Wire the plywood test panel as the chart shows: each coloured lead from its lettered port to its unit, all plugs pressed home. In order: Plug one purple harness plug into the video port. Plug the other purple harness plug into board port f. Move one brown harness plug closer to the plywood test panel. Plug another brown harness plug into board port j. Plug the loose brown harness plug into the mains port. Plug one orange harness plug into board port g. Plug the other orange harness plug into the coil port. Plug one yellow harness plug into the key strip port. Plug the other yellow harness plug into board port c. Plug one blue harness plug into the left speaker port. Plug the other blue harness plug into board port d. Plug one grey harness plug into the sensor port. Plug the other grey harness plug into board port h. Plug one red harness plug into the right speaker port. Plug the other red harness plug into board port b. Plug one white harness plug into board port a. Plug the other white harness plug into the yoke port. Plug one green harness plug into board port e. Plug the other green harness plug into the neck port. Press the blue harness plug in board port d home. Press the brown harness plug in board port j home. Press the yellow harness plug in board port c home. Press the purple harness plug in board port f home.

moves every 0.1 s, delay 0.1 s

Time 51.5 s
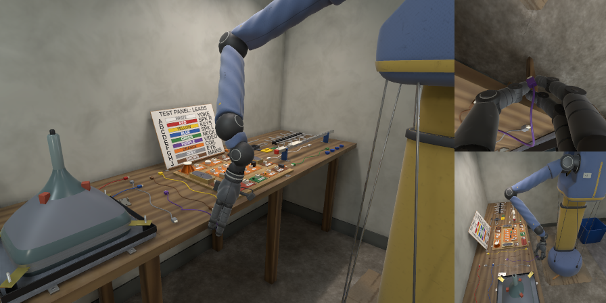C516 R496622459472596498491495401000t500488676i515517679m485502675e512476555

R485447516498487492500
R482448520497487491500
R481449522496486491500
R480448521495486491500
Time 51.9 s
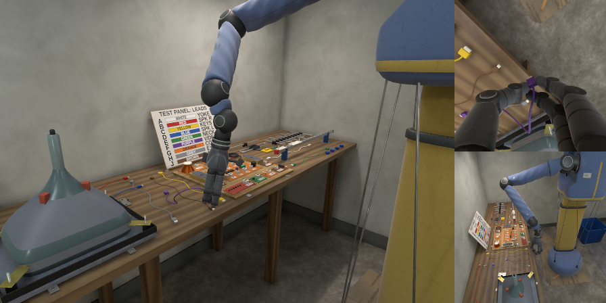C516 R490603465483598491507492401000t500488676i515517679m485502675e512460563

R479448521495487491500
R479449522495487491500
R478449522494487492500
R479450523494486493500
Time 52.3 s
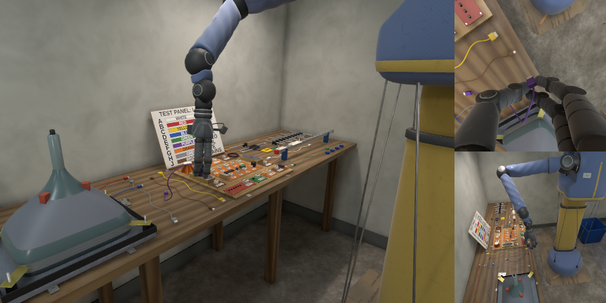C516 R481579475498598481526482405000t500488676i515517679m485502675e518434574

R478450524493486495500
R477452525494487497500
R475454527494487499500
R475456528494487500500
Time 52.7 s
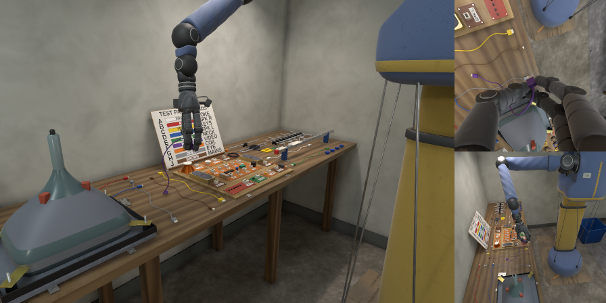C516 R471559485507596473543473414000t500488676i515517679m485502675e524419580

R474457529495487502500i500484494e516477511
R475457529495487503500e515483509
R475457528495488503500e514483509
R474457529495488503500
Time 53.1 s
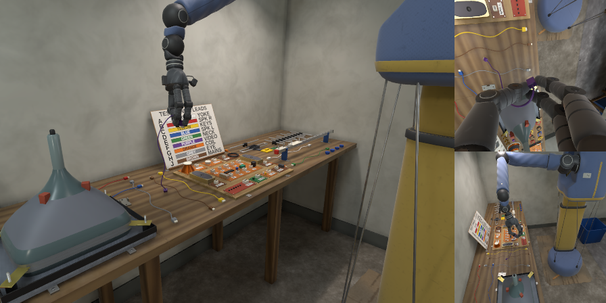C516 R460541497509594467559468425000t500488676i515517679m485502675e531410585

R475458528495488503500
R476459527495488503500
R479463525495489503500
R482469521496491502500
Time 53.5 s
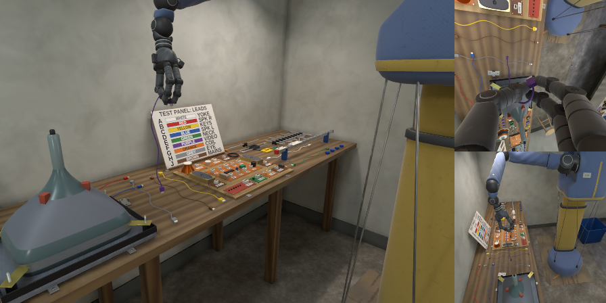C516 R450523509511592461572466439000t500488676i515517679m485502675e535404586

R488478514497494501500
R493486508498496501500
R498493503
hold
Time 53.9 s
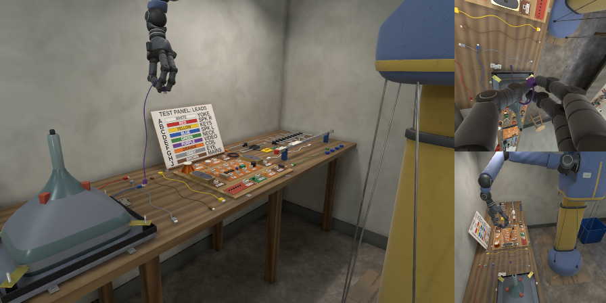C516 R445517513512590459576465445000t500488676i515517679m485502675e535403586

R502500500
hold
Rt500509497i500483493
hold
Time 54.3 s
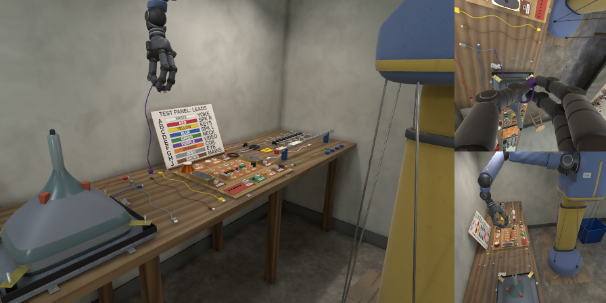C516 R445517513512590459576465445000t500488676i515517679m485502675e535403586

hold
hold
R503500499
hold
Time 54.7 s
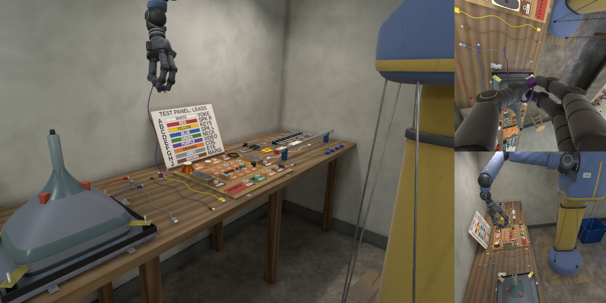C516 R446517513512590459576465445000t500487676i515517679m485501675e535403586

R502500500
hold
hold
hold
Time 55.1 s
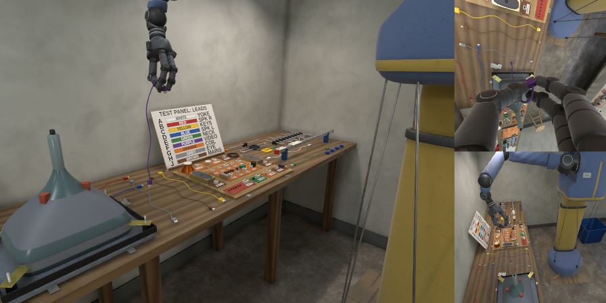C516 R446517513512591459576465445000t500487676i515517679m485501675e535403586

R503500499
R507500496499499501500t500517492i500478490m500493496
R513500492498498501500t500522488i500474487m500488493
R524500485495496501500t500523488i500473487
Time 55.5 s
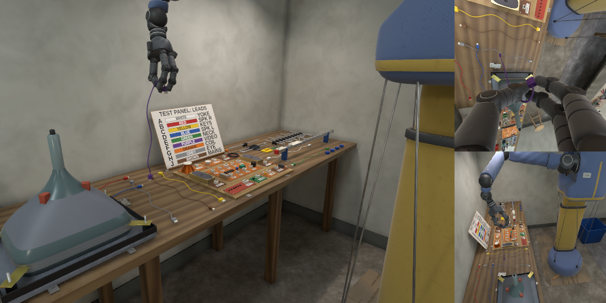C516 R448517511512590458577465447000t500488676i515517678m485499674e536402587

R533501477493495501500i500472487m500489495
R542502471491494501500
R548502467490493501500
R551502465488492502500e519493509
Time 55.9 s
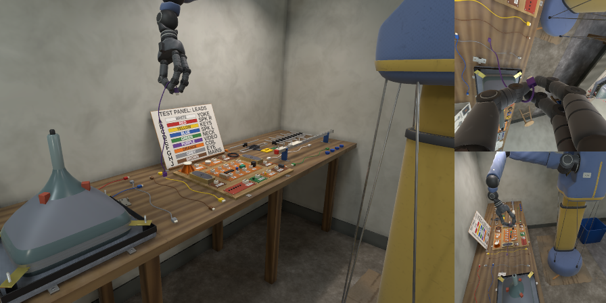C516 R463517500514585450582461457000t500489676i515517678m485498674e543397590

R551503464488492502500e518495509
R551503464488493502500e516497508
R551502465488493502500e514497507
R551502464488493502500e512498506
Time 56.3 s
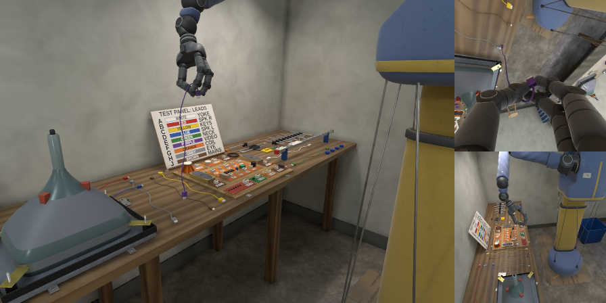C516 R481518486517578440586459471000t500489676i515517678m485498674e548395592

R551504465488493503500e510500505
R550506470489494503500
R549509477490494504500
R547517489493494504500
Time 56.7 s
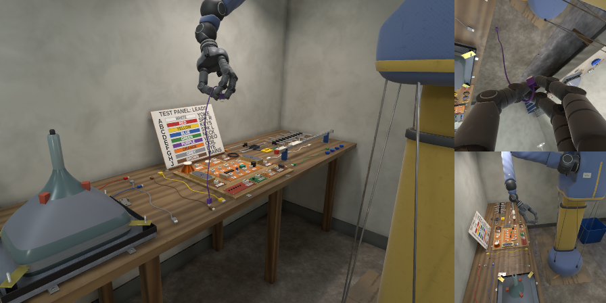C516 R504520472520568430591460487000t500489676i515517678m485498674e553394595

R544524501496494505500
R541532514498494506500t500525487i500476490
R540537523500495506500
R539539527502495506500e502495500
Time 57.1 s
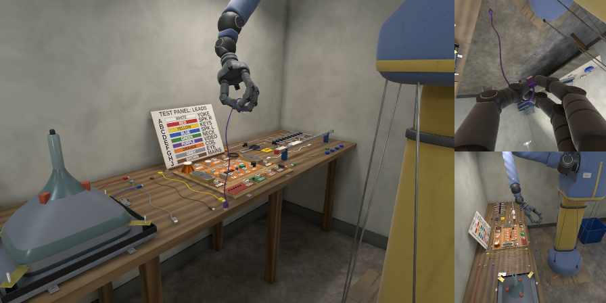C516 R521533476521568429594467496000t500489675i515518679m485498674e554392594

R539538527503495507500e502498500
R538538527503494507500
R538537529503494506500
R537534532504494505500
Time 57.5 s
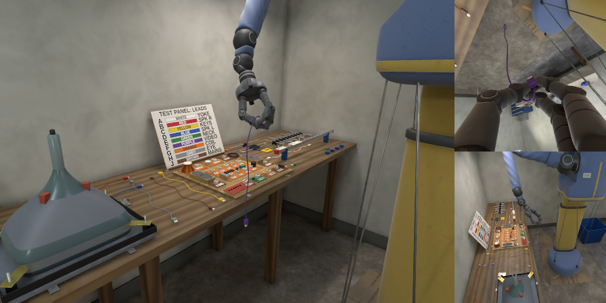C516 R536548488519572433597476502000t500490675i515518679m485498674e553392594

R537530535505494505500
R536524539506494504500e502494499
R535520542507494503500e504491500
R534517545507493503500e504489499
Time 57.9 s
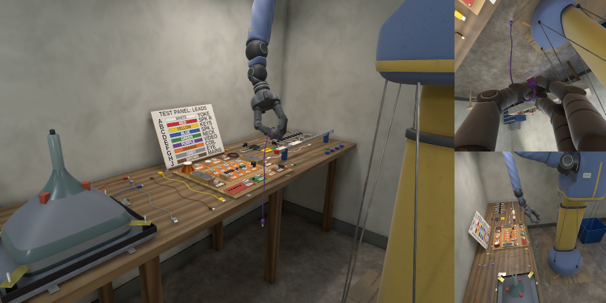C516 R551559504520578440598481509000t500490675i515518679m485498674e553390593

R535516546508493503500e502490497
R534516546508493502500e500492497
R534516545508493502500e498494497
R533517545508492502500e497497498
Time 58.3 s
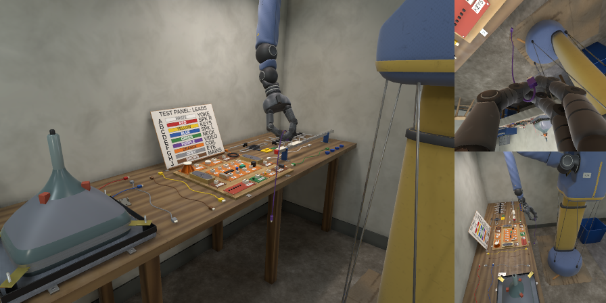C516 R565566524523584451597484517000t500490675i515518679m485498674e553386592

R532517545507492501500
R524518542507493501500
R514521539507494501500
R500525535507494500500
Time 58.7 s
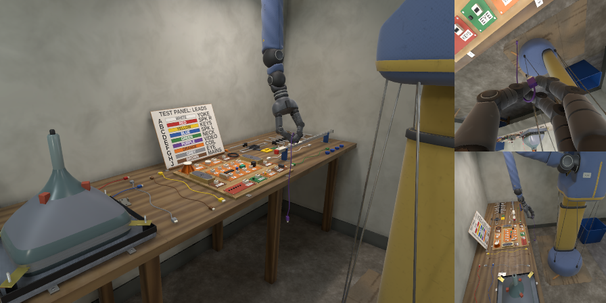C516 R575574542525589461595484525000t500490675i515518679m485498674e550388591

R488528531507495500500
R479530527508495500500e486522498
R474531525508495500500e486524498
R471532525507495499500e483527496
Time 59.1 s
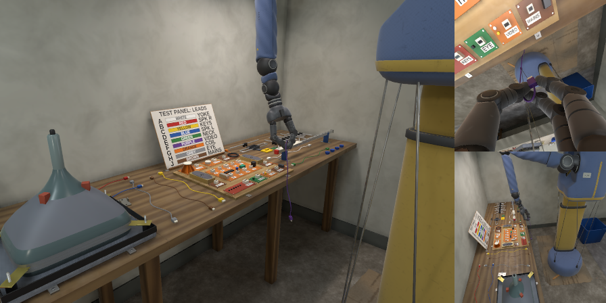C516 R568586555528592472593481530000t500490675i515518679m485499674e544397590

R472531525507496499500e484527496
R475528522506496499500
R479524518506497500500
R485518512504498500500
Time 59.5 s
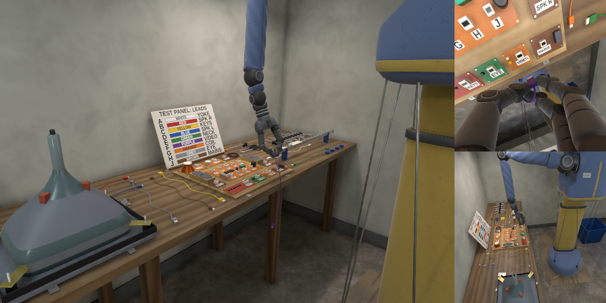C516 R558598565531593480591476534000t500490675i515518679m485499674e538407589

R491511508503498500500
R496505504
hold
hold
